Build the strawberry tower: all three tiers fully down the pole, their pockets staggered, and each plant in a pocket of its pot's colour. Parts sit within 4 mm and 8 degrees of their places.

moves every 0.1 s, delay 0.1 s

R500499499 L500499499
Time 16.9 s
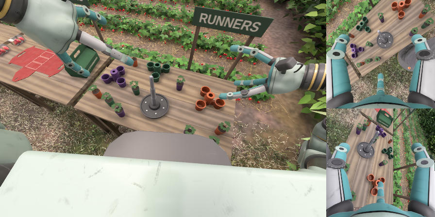C560 R551570321428548550551488585142t500418647i571541647m429541647e619600263 L458547321535581546585493447142t500582647i571459647m429459647e378532306

B500503498
B500509493
B501519486
B502529478
B503538472
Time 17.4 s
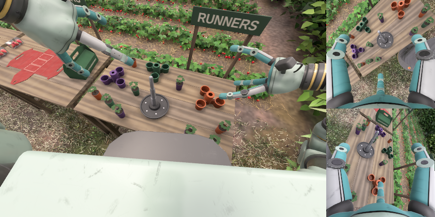C560 R551570321428548550551489585142t500418647i571541647m429541647e616600264 L457547321535582546585494447142t500582647i571459647m429459647e375533306

B503546466
R496498499 B504553461
B505559456
B506563453
L500499499 B506566451
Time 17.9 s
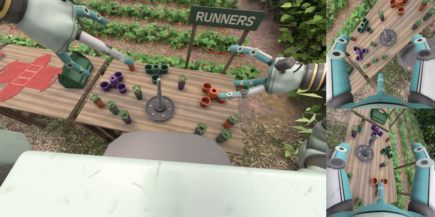C560 R551570321428548550551488585142t500418647i571541647m429541647e619600264 L458547321535581546585494447142t500582647i571459647m429459647e377533307

B506567450
B506567450
B506566451
B505563453
B505558456
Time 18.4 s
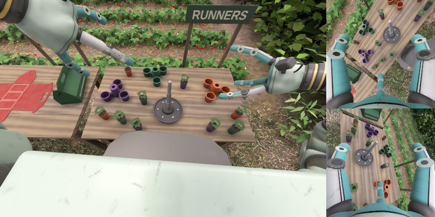C560 R552570321428549550551488585142t500418647i571541647m429541647e622600265 L458547321535581546585493447142t500582647i571459647m429459647e380532304

B504553460
B504546465
B503538471
B502529478
B501520485
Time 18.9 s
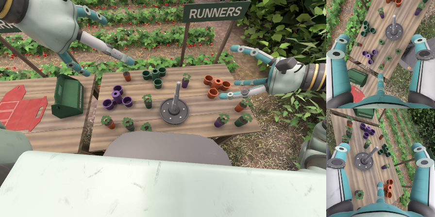C560 R552570321428549550551488585142t500418647i571541647m429541647e621600262 L459548321535581546585493447142t500582647i571459647m429459647e380532306

B500511492
hold
hold
hold
hold
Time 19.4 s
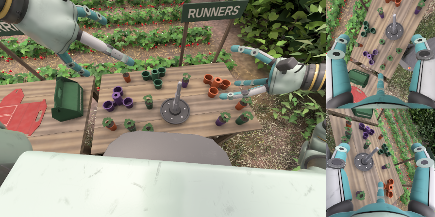C560 R551570321428548550551488585142t500418647i571541647m429541647e619600263 L458547321535581546585494447142t500582647i571459647m429459647e377532307

hold
R497499499499500500500t500501500i499500500m501500500 L497500499499500500500t500499500i499501500m501501500
R495500495495499504500t500509500i492496500m508496500 L497502497494498499500t500491500i492505500m508505500
R494501491489498508500t500512500i490494500m510494500 L497505495487495498500t500488500i490506500m510506500
R491504488483496513500t500511500i491494500m509494500 L497509495479492496500t500489500i490505500m510505500
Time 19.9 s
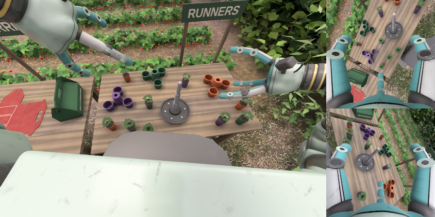C560 R550570319426548546551495586131t500426647i564537647m436537647e618601263 L458548320535584541586489450131t500574647i564463647m436463647e378533307

R488506487477495516500t500508499i491495499m509495499 L496512495473490495500t500492500i490505500m509505500
R486506486474494518500t500506500i491495500m509495500e480519506 L496513496470489495500t500494500i490505500m510505500
R486504485473494518500t500505500i491495500m509495500e479520506 L496512495469489496500t500495500i491506500m510506500
R487502484473493518500t500506500i490494500m510494500e478520505 L497511495468489496500t500495500i491506500m509506500
R488500483473493518500t500507500i490494500m510494500e478519504 L497509494468490496500t500493500i490506500m510506500
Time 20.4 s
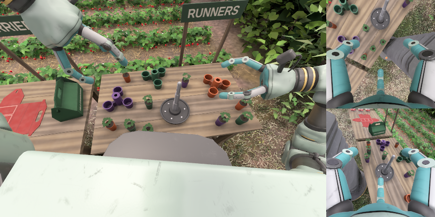C560 R545572313412541524540537584106t500436647i552530647m448530647e612607265 L456554318537593510590467472105t500564647i551470647m449470647e378539308

R490497483473492517500t500508500i496498500m504498500e478518504 L499507494468490495500t500492500i496502500m504502500
R492495484473492517500t500508500i496498500m504498500 L500505494469491495500t500492500i496502500m504502500
R494493485473491517500t500508500i497498500m503498500 L501504496468491495500t500492500m503501500
R495491486473491517500t500499500i495497500m505497500 L501503498468491495500t500500499i495503500m505503500
R497489486474490517500t500511499i480488496m520488496 L502502500468492495500t500489499i480512496m520512496
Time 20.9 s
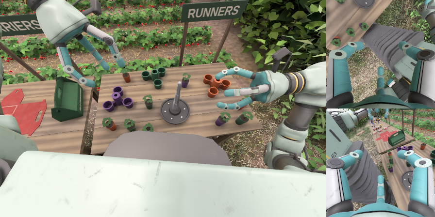C560 R540570305401517497512580559084t500448647i543525647m457525647e600617266 L456557315546582466589455510085t500552647i543475647m457475647e380551310

R499487487474489516500t500503500i500500499m500500499e473516504 L503501501468492494500t500497500i499500500m500501500
R501486488474489516500t500514498i490494498m510494498e472515505 L504500503468492493500m496498500
R503485489474488516500t500498500i510506501m490506501e471515504 L505500506468492492500m490494501
R506484491474488516500i507504501m493504501e472514503 L506500509469492492500
R509482493474488516500 L507500512469492491500
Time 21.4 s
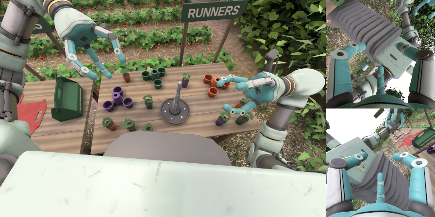C560 R541563300403486479481596522075t500453646i539522646m461522646e588624267 L459557317559552438581460543081t500549647i541476647m458476646e382563310

R511481495474487516500 L509500516469492491500
R513481497474487516500 L510501519469491490500
R515481499474486516500 L513502523470490489500
R517481502474486516500 L515503526471488488500e517538497
R519480504474486516500 L517503529472487488500e520539496
